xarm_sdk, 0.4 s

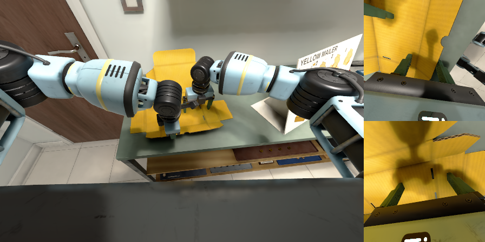R 568 -83 15, 1 0 -100, 17 -99 0, 110. L 438 34 41, 16 3 -99, -97 -16 -17, 61. Base. Head -1 55. Camera 178 -1 471, 57 -1 -82, -2 -100 0
right.set_servo_cartesian([567.8, -83.2, 14.7, -179.9, -0.7, 9.8])
right.set_gripper_position(850)
left.set_servo_cartesian([438.2, 33.9, 40.9, -170.5, -0.1, -80.7])
left.set_gripper_position(475)
base.move(0.0, 0.0, 0.0)
head.move(-1.2, 55.4)

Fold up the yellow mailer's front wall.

right.set_servo_cartesian([565.9, -83.8, -4.3, -178.9, -0.2, 10.4])
left.set_servo_cartesian([472.4, 39.5, 67.7, -161.0, -0.1, -80.7])
left.set_gripper_position(465)
base.move(0.1, 0.1, 0.0)
head.move(-1.3, 55.3)
